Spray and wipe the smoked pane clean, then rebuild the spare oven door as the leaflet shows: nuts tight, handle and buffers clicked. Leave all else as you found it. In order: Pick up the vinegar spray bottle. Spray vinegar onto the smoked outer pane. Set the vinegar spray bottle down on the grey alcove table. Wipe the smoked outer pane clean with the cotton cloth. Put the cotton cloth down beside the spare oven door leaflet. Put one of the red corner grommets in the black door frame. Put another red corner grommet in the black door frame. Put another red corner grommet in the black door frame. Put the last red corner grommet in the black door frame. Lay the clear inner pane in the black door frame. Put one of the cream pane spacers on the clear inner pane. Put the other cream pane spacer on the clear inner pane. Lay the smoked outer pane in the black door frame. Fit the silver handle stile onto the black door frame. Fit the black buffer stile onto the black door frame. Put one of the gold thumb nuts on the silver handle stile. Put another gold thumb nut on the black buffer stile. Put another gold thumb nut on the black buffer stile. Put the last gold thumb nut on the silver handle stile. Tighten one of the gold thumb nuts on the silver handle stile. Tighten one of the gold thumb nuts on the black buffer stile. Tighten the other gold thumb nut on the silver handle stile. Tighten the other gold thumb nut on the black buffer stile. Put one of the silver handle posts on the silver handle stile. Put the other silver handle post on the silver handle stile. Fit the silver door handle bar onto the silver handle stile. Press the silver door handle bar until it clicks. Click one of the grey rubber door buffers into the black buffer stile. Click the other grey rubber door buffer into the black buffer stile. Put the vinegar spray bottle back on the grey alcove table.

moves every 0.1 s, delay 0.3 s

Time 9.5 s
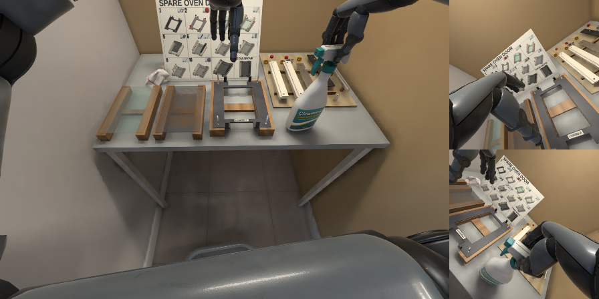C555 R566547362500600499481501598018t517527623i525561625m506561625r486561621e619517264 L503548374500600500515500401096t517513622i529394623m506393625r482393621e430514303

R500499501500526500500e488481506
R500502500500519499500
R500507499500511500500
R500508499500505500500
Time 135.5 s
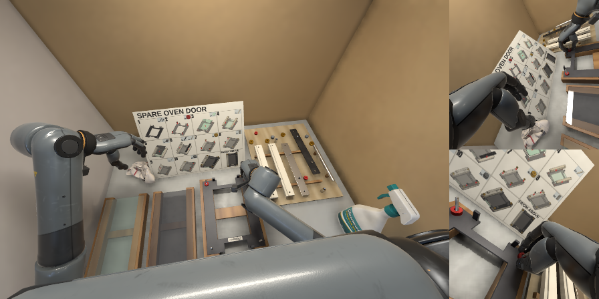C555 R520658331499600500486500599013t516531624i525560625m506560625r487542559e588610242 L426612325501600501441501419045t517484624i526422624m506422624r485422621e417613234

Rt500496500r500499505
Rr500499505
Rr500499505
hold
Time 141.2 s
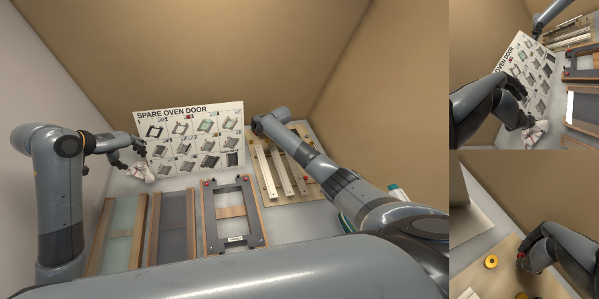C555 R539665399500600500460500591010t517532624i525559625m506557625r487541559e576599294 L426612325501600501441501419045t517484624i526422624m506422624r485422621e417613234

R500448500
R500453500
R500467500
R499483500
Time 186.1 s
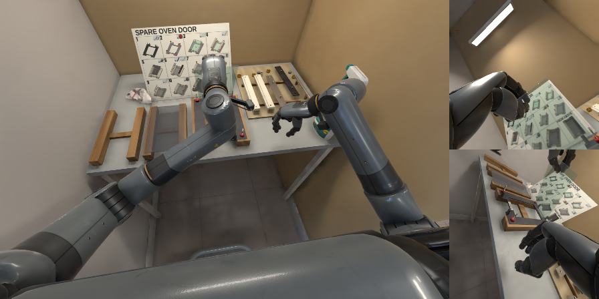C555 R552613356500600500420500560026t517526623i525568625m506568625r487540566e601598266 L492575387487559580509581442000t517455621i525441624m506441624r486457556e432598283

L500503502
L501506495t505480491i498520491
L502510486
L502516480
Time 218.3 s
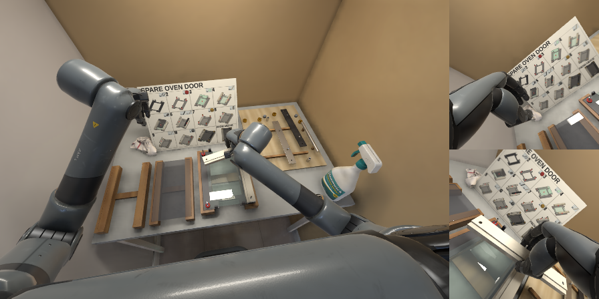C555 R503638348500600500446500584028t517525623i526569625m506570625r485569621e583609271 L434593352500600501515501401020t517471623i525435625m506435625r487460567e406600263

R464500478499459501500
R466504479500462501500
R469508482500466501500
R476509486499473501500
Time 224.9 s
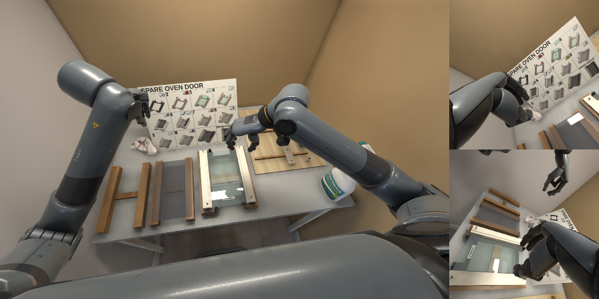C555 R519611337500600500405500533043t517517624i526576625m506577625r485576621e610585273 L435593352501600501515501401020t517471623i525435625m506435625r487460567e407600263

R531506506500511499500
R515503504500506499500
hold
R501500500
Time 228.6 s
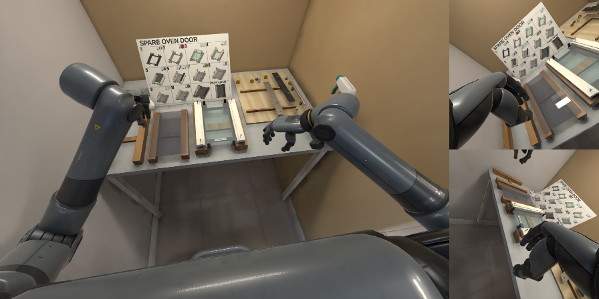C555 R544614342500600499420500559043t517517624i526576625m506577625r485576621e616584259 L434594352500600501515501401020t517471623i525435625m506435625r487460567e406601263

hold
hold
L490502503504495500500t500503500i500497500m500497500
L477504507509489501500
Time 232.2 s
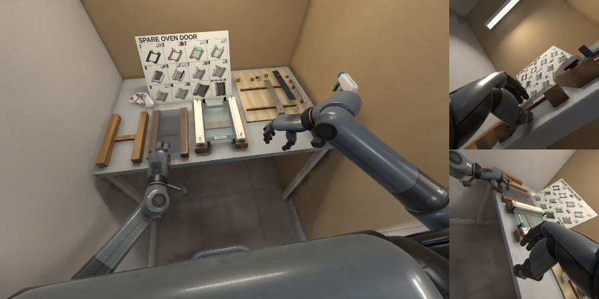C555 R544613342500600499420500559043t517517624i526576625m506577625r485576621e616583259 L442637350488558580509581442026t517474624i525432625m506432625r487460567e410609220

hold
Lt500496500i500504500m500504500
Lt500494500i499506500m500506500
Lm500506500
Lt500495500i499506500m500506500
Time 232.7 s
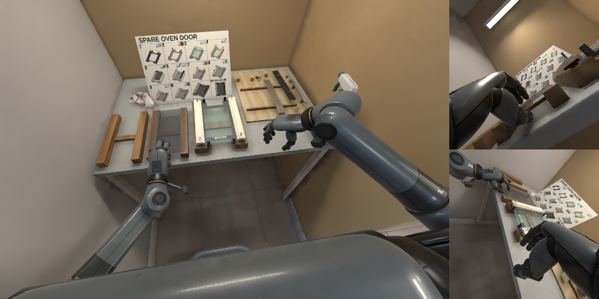C555 R544613342500600499420500559043t517517624i526576625m506577625r485576621e616583259 L441637351488558580509581442026t517474624i525432625m506432625r487460567e410609221

Lt500496500i499506499m500501499
Lt500496500i500501499m500501499
Lt500496500
Lt500496500
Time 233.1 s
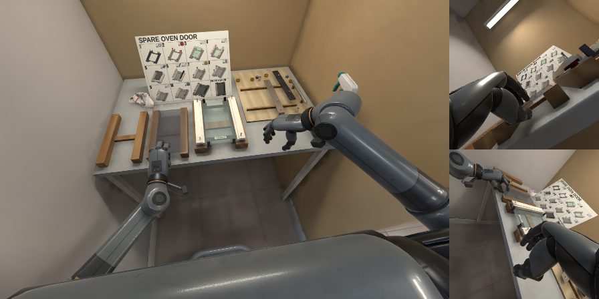C555 R544613342500600499420500559043t517517624i526576625m506577625r485576621e616583259 L441637351488558580509581442014t517468624i525438625m506437626r487460567e410609221

Lt500496500
Lt501494498i500503499m500504498
Lt502481492i499510497m500511495r500500497
Lt504470485i499517494m500517492
Lt505468483i499517493m500519491r500500497
Lr500500497
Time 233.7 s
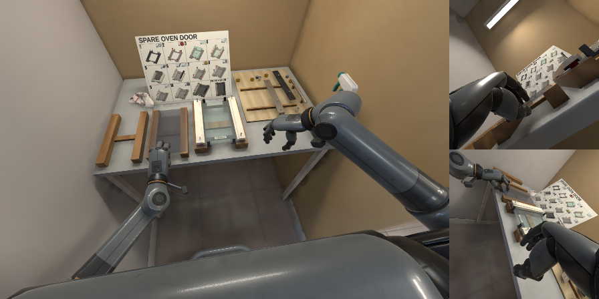C555 R544613342500600499420500559043t517517624i526576625m506577625r485576621e616583259 L441637350488558580508581442009t517463623i525438624m506437625r487460567e410609221

Lt505471485r500500497
Lr500500497
Lr500500497
hold
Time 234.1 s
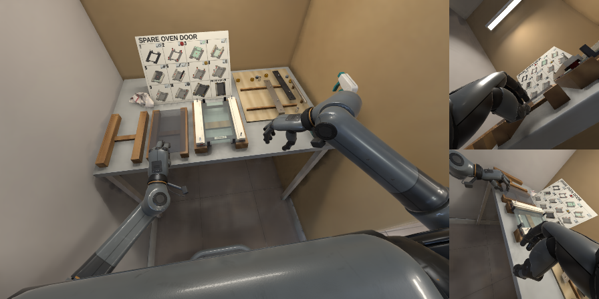C555 R544613342500600499420500559043t517517624i526576625m506577625r485576621e616583259 L441636351488556582508583444005t517459622i525440624m506437624r487460563e410609221

Lr500499497
hold
hold
L499489501t504472485m500520490r500499499
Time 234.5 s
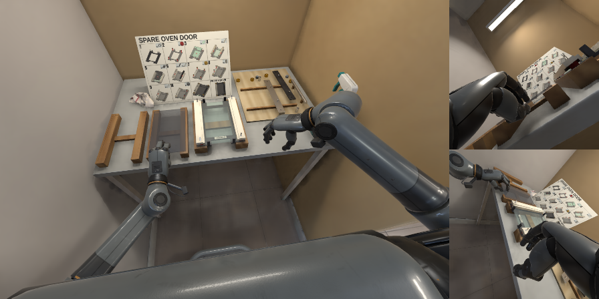C555 R544613342500600499420500559043t517517624i526576625m506577625r485576621e616583259 L442636351488556582508583445005t517460622i525440624m506437624r487460559e410609221

L499476503
L499464506
L498455510497500499500
L497452514
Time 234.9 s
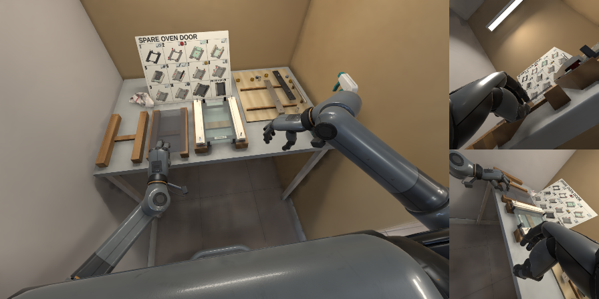C555 R544613342500600499420500559043t517517624i526576625m506577625r485576621e616583259 L441633351488556582508583444003t517458621i525440623m506438624r487458557e410609220

L497453518t505474487i499515494m500515492r500499499
L497455522e500504526
L496457526e490499535
L496459528e487495539
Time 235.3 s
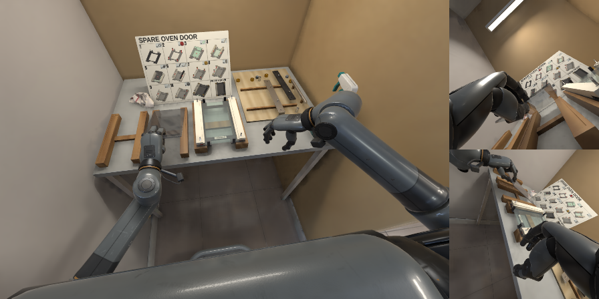C555 R544613342500600499420500559043t517517624i526576625m506577625r485576621e616583259 L440614356489559580509581442000t516457621i525441623m506441623r487458557e416612222

L496459529t504478488i499516493m500515491e487492542
L496458528e487489541
L496457525e488486540
L497454518t504480490i499517493m500516491e488485535
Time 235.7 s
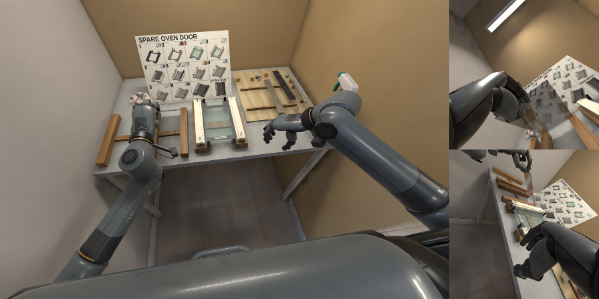C555 R544613342500600499420500559043t517517624i526576625m506577625r485576621e616583259 L439595367489559580509581442000t516455620i525441624m506441624r486457556e411610238

L500453510e490485530
L509458505e496488527
L520468504
L534481506
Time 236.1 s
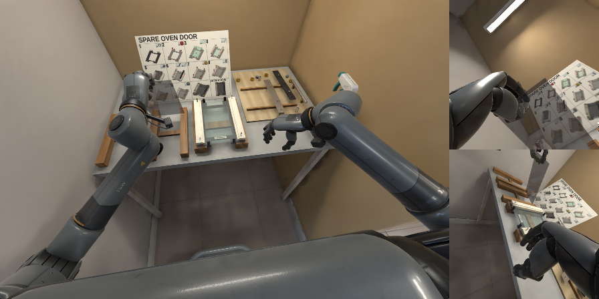C555 R544613342500600499420500559043t517517624i526576625m506577625r485576621e616583259 L438577377489559580509580441000t516454619i525440624m506440624r486457556e406604254

L544492508
L549498509t505481491i499518492m500517490e527500525
L549498510
L549498509
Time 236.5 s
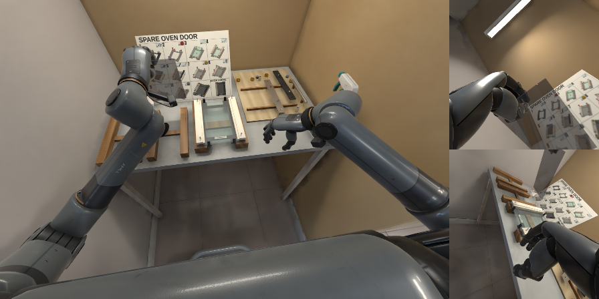C555 R544613342500600499420500559043t517517624i526576625m506577625r485576621e616583259 L449566380489559580509580441000t516454619i525440624m506441624r486457556e412602266

L549499509501501500500
L549499509e530494522
L547500509e522488524
L538507507e512486519
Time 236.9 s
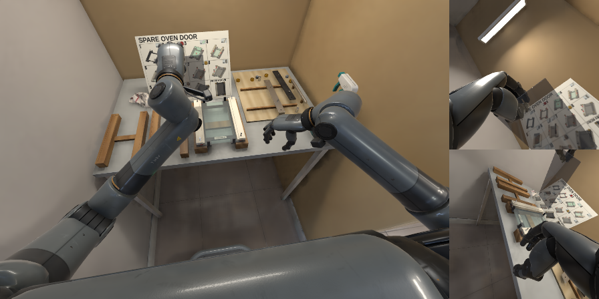C555 R544613342500600499420500559043t517517624i526576625m506577625r485576621e616583259 L470566385489559580509581441000t517454620i525440624m506441624r486457556e426601276

L526514505e508493509
L514518502t504481491e505500501
L505517500
L500510499
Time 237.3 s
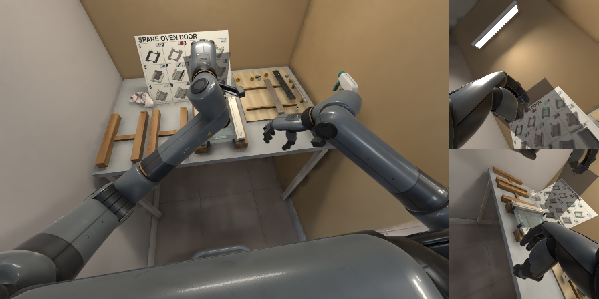C555 R544613342500600499420500559043t517517624i526576625m506577625r485576621e616583259 L489568389489559580509581442000t517455620i525440624m506441624r486457556e433597284

hold
Lt504482492i499519491
hold
L500499499
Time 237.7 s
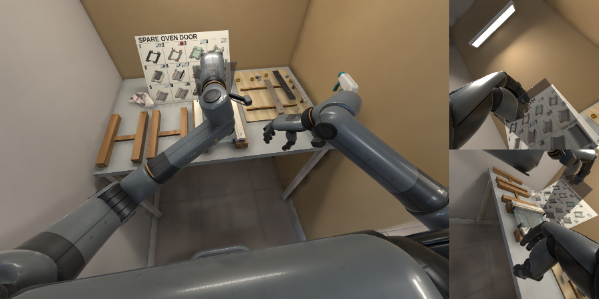C555 R544613342500600499420500559043t517517624i526576625m506577625r485576621e616583259 L491574389489559580509581442000t517455620i525441624m506441624r486457556e433598283

hold
hold
hold
L500498499
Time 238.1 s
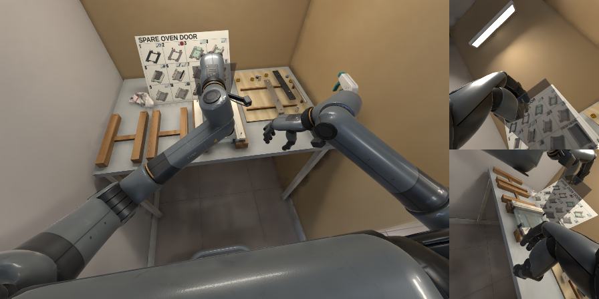C555 R544613342500600499420500559043t517517624i526576625m506577625r485576621e616583259 L491574389489559580509581441000t517455620i525441624m506441624r486457556e433598283

L500497498
hold
hold
hold
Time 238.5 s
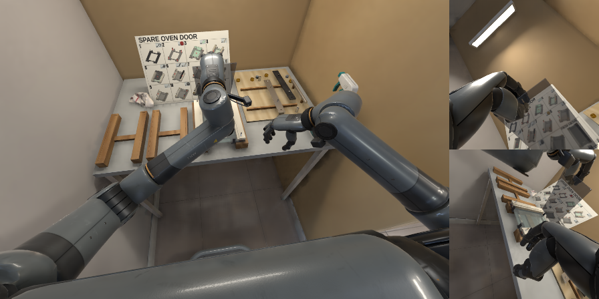C555 R544613342500600499420500559043t517517624i526576625m506577625r485576621e616583259 L491574389489559580509581441000t517455620i525441624m506441624r486457556e433598283

L503502501501500502500e499497504
L505504503500500503500t504483492m500517489e499493507
L506505504500499503500e499492508
L506506504500499503500e499492508
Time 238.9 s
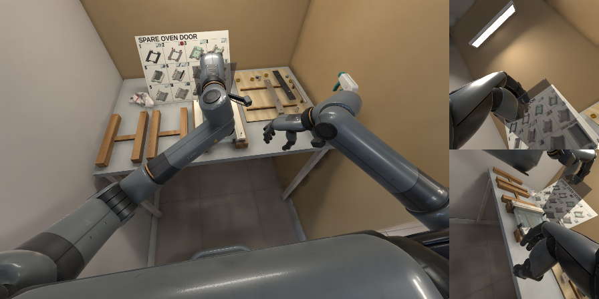C555 R544613342500600499420500559043t517517624i526576625m506577625r485576621e616583259 L492574389489559580508581442000t517455620i525441624m506441624r486457556e433598284

L504507504500500502500
L502506503
L503503502
L504501500
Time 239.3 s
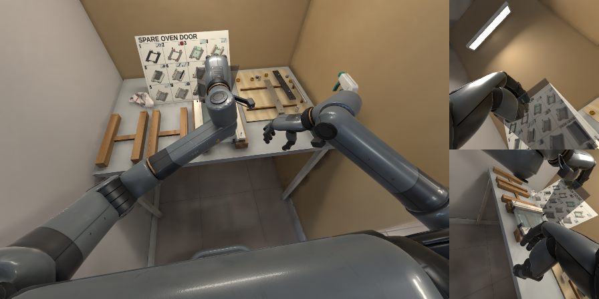C555 R544613342500600499420500559043t517517624i526576625m506577625r485576621e616583259 L494578392485559579505580441000t517455620i525441624m506441624r486457556e433595286

L502502497t503483493
L498505493500501499500
L495507491501501498500
L495507491501501498500e496510488
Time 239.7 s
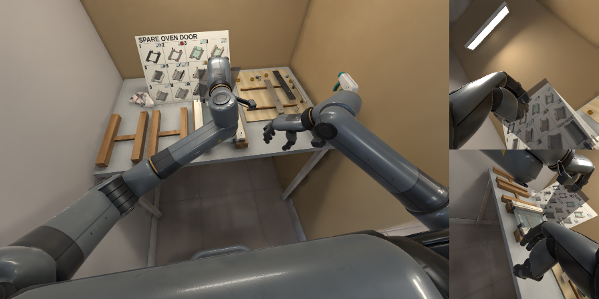C555 R544613342500600499420500559043t517517624i526576625m506577625r485576621e616583259 L495579392486559579505580441000t517455620i525441624m506442623r486457556e434595286

L496507491500501498500
L496507491501501498500
L498510489
L499514485
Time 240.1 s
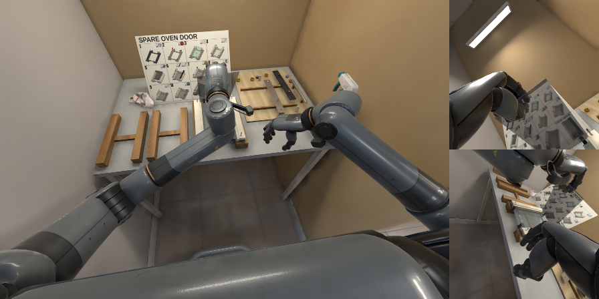C555 R544613342500600499420500559043t517517624i526576625m506577625r485576621e616583259 L493582388489560580507580441000t517456621i525441624m506442623r486457556e432599282

L500519480
L502524477
L502528477
L502530478500499499500
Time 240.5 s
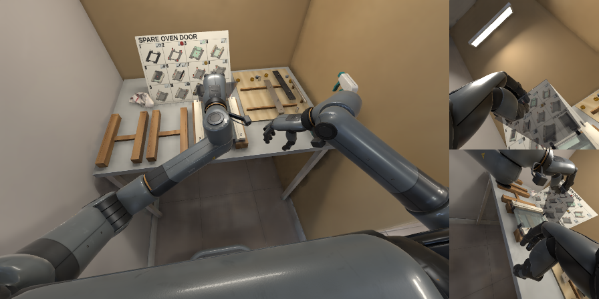C555 R544613342500600499420500559043t517517624i526576625m506577625r485576621e616583259 L493588381490559580507581442000t516457621i525442623m506443623r486457556e429603276

L502531481t504479491m500514491e496508486
L502532483e496506488
L502533485e498506488
L502533487t504475488i499516492m500514492e499505489
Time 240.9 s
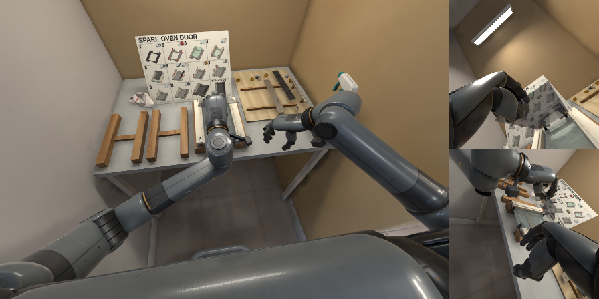C555 R544613342500600499420500559043t517517624i526576625m506577625r485576621e616583259 L494601372490558581508581442000t516458622i524444623m506444622r486457556e427607269

L501529489e500504492
L501522492500499501500e501503494
L500513496499499500500e501502497
Lt505472487i499514494m500514493
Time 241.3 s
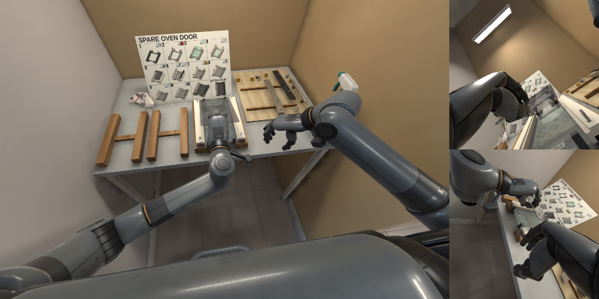C555 R544613342500600499420500559043t517517624i526576625m506577625r485576621e616583259 L495614366490558581508581442000t516460623i524445622m506444621r486457556e426609264

hold
L500500499498500500500
hold
L500500500
hold
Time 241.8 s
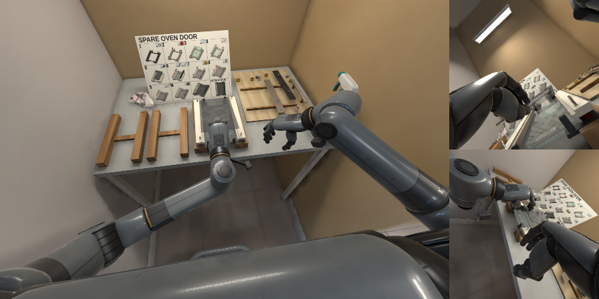C555 R544613342500600499420500559043t517517624i526576625m506577625r485576621e616583259 L495618365489558581508582443000t516461623i524445622m506444621r486457556e426610263

Lt505470486m500513493
hold
L500501501
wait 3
L500507499t504477490i499511495m500510496
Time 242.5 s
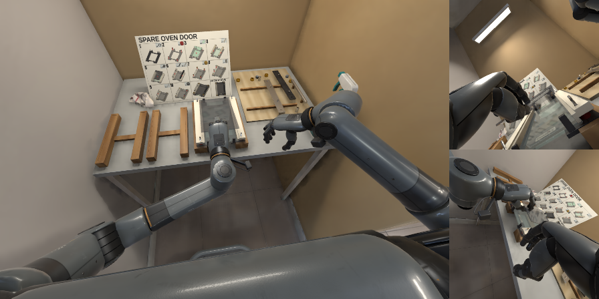C555 R544613342500600499420500559043t517517624i526576625m506577625r485576621e616583259 L495618365489558581508581442000t516461623i524445622m506444621r486457556e427610263

L501514499t503483494i499508497m500507498
L501517499t503486495i500505498m500505499
L501517499t502488496i500503499m500503500
L501514499t502489497i500502500m500503500
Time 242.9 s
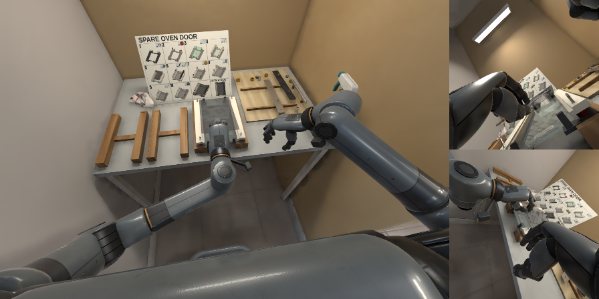C555 R544613342500600499420500559043t517517624i526576625m506577625r485576621e616583259 L495621365489558581508582443002t516462623i524445622m506444622r486457556e427610263

L501510500t501489497i500501500m500502500
L500508500499500500500t501490497i501500500
L500507500m500502499
L500504500494500499500t501490497
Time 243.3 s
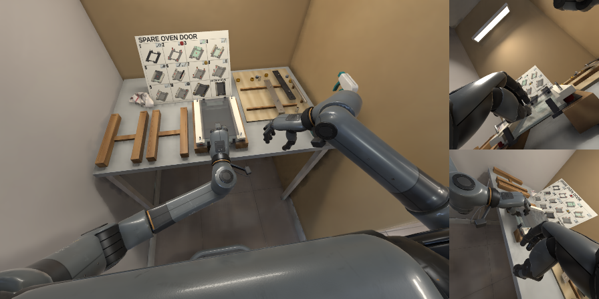C555 R544613342500600499420500559043t517517624i526576625m506577625r485576621e616583259 L496627364488558581508581443006t517465624i524444623m506442623r486457556e428610263

L500500501489501498500i500500501
L500499501487500498500
L499499501485500498500t501490497m500503500
L499499502484500498500i500502499
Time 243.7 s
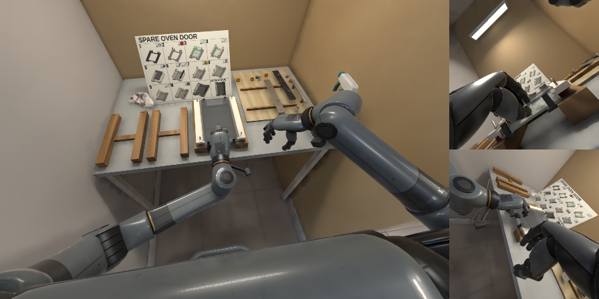C555 R544613342500600499420500559043t517517624i526576625m506577625r485576621e616583259 L496628364490563577508578437009t517466624i524442623m506440623r486457556e428611262

L499500503485500498500e505500502
L499501503485500498500i500502499
L500501503484500498500
L500502503485499498500
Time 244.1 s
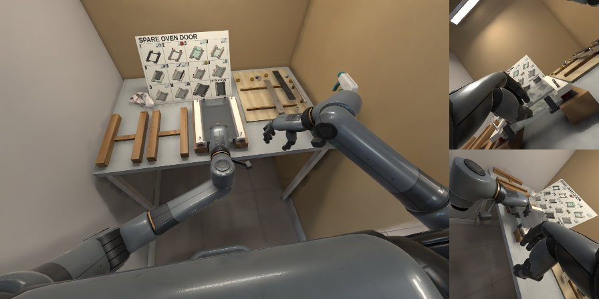C555 R544613342500600499420500559043t517517624i526576625m506577625r485576621e616583259 L496628364492577563510564424015t517470625i525440624m506438624r486457556e430612261

L499502503486500498500t501483496e503496509
hold
L499503502495500499500
hold
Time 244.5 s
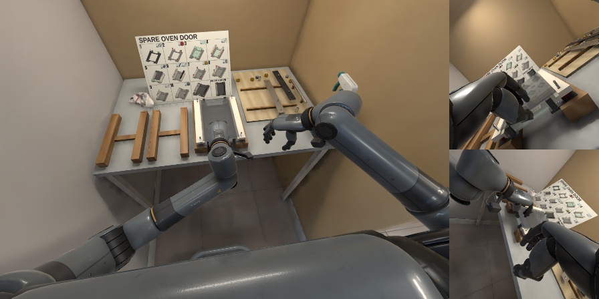C555 R544613342500600499420500559043t517517624i526576625m506577625r485576621e616583259 L496628364494588548512548413020t516474625i525439624m506437624r486457556e432611263

hold
hold
L500500501500500500500
hold
hold
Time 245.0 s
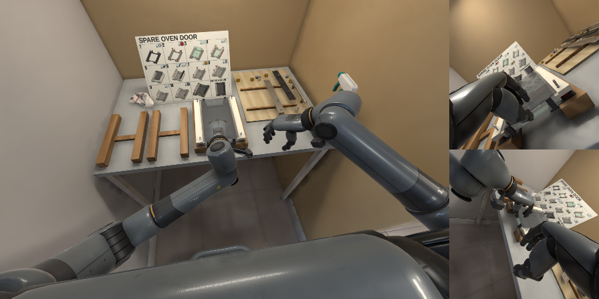C555 R544613342500600499420500559043t517517624i526576625m506577625r485576621e616583259 L496628364494589545512545412021t516475626i525439624m506437624r486457556e432611264

hold
Lt501481496i500503499m500505499r500500501
Lt501489497i500498500m500500499r500501504
Lt501499498i501491500m500494500r500500506
Lt500504498i501489500m500491500r500502508
Lt500505498i501489500m500490501r500501506
Lt500504499i500495501r500501504
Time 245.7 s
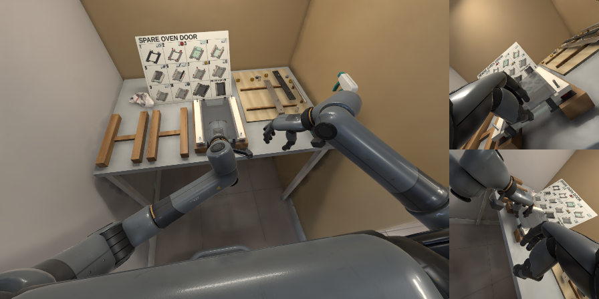C555 R544613342500600499420500559043t517517624i526576625m506577625r485576621e616583259 L496628364494589546512546412021t516475625i525438624m506436624r487458558e432611263

Lt501503499i500498500m500498500r500501502
Lt501501500
Lt500499500i500501500m500501500
hold
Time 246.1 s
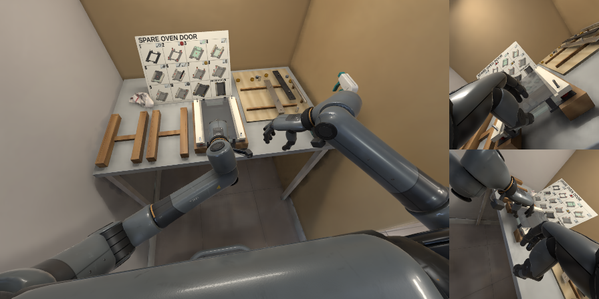C555 R544613342500600499420500559043t517517624i526576625m506577625r485576621e616583259 L496628364494589545512545412037t516479623i526427625m506426625r487459565e432611263

L500500496
L502500486499500500500
L503496475
L502485465
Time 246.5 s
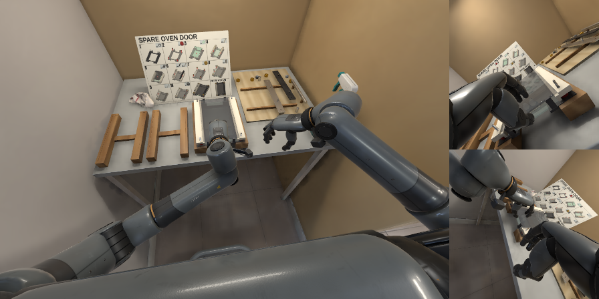C555 R544613342500600499420500559043t517517624i526576625m506577625r485576621e616583259 L496628363494589545512545412035t517479623i526428625m506427625r487460566e432611263

L498473462
L490463468499500500500e491502488
L478460477496500500500e488500493
L461465487493499499500e484498494
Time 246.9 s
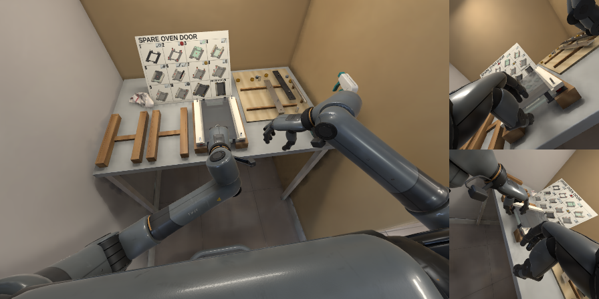C555 R544613342500600499420500559043t517517624i526576625m506577625r485576621e616583259 L496622350495589545512545411035t517479623i526428625m506427625r487460566e430614256

L449470493491499499500e480496494
L444472496489500499500e480495495
L442475497489500499500e481494497
L441481497489499499500
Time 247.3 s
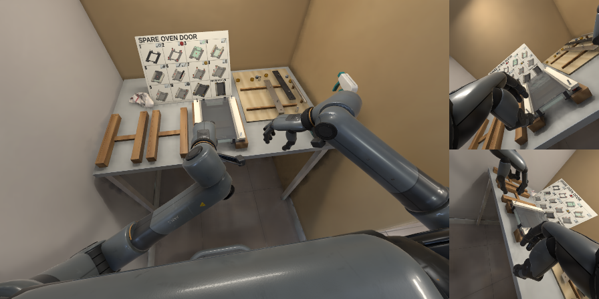C555 R544613342500600499420500559043t517517624i526576625m506577625r485576621e616583259 L481607342496593537513537408035t517479623i526428625m506427625r487460566e423613252

L441489496489499499500
L440497496489499500500
L439503497489499500500
L440506497489499499500
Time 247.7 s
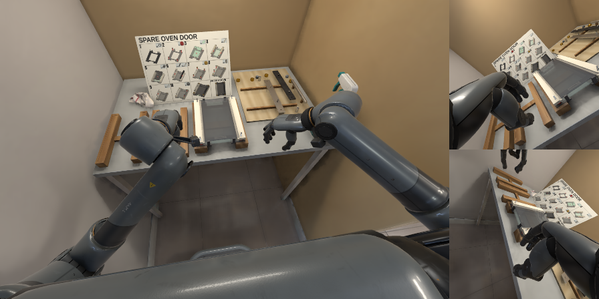C555 R544613342500600499420500559043t517517624i526576625m506577625r485576621e616583259 L455599340499598520514520403035t517479623i526428625m506427625r487460566e415610249

L448507497490499499500
L461505498493499499500
L476503499496500500500
L489501499
